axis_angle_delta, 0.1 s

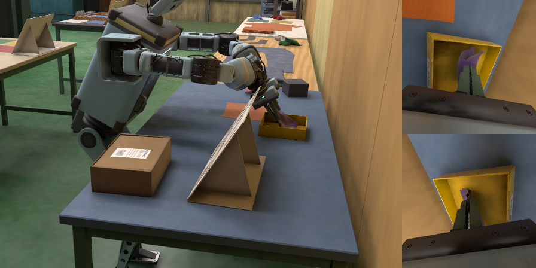R 647 -66 74, 57 1 -82, -82 4 -57, 5. L 646 25 86, 56 -4 -82, 82 -5 57, 2. Base. Camera 646 -1947 662, -15 93 -34, 98 18 3

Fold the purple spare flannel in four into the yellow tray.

right position: -1.4 0.1 0.0; rotation: 0.00 1.00 0.00 4.5; gripper: 0.7
left position: -1.6 0.1 -0.1; rotation: 0.11 0.99 0.00 4.5; gripper: 0.4
